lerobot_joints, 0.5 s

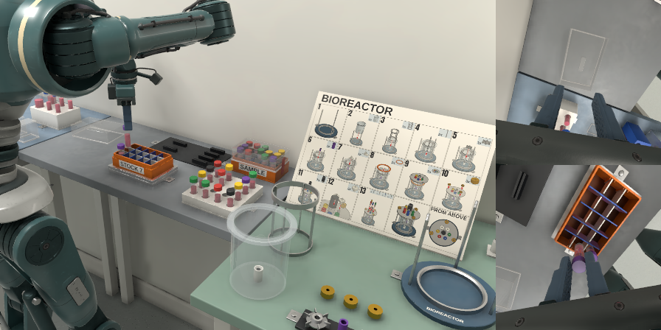R joints 96 22 -110 115 -92 71 -43, 353 -43 132, 0 0 -100, -71 -70 0, 19. L joints 106 46 -112 101 -81 78 -28, 467 216 202, 0 0 -100, -99 -16 0, 40. Torso joints 487. Base. Camera -475 -871 578, 79 42 -44, 49 -87 5
{"right_j1.pos": 95.8, "right_j2.pos": 22.1, "right_j3.pos": -110.0, "right_j4.pos": 114.6, "right_j5.pos": -92.4, "right_j6.pos": 71.4, "right_j7.pos": -42.6, "right_grip.pos": 17, "left_j1.pos": 106.1, "left_j2.pos": 45.7, "left_j3.pos": -111.8, "left_j4.pos": 101.4, "left_j5.pos": -80.8, "left_j6.pos": 78.1, "left_j7.pos": -28.0, "left_grip.pos": 36, "t1.pos": 487.2, "forward.pos": 0.0, "left.pos": 0.0, "turn_left.pos": 0.0}

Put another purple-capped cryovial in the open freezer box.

{"right_j1.pos": 91.1, "right_j2.pos": 21.1, "right_j3.pos": -113.0, "right_j4.pos": 112.0, "right_j5.pos": -97.6, "right_j6.pos": 68.1, "right_j7.pos": -42.5, "right_grip.pos": 14, "left_j1.pos": 106.1, "left_j2.pos": 45.7, "left_j3.pos": -111.8, "left_j4.pos": 101.5, "left_j5.pos": -80.8, "left_j6.pos": 78.1, "left_j7.pos": -28.0, "left_grip.pos": 36, "t1.pos": 487.2, "forward.pos": 0.0, "left.pos": 0.0, "turn_left.pos": 0.0}
